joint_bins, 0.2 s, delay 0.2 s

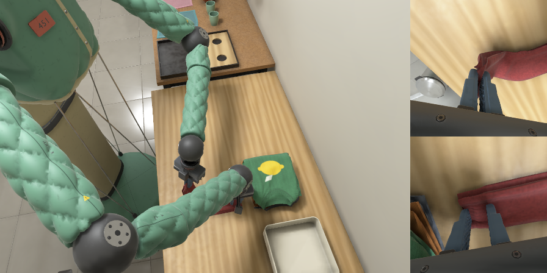R joints 69 33 -115 86 72 -55 -52, 721 -181 17, -3 -2 -100, -91 -41 3, 24. L joints 44 16 -84 98 52 -78 147, 533 -177 88, -11 -20 -97, 92 -38 -2, 5. Torso joints 931. Base. Camera 761 -579 1073, -18 53 -83, 97 23 -6

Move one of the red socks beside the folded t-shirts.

128 128 128 128 128 128 128 55 127 128 135 125 132 129 135 11 128 128 128 128
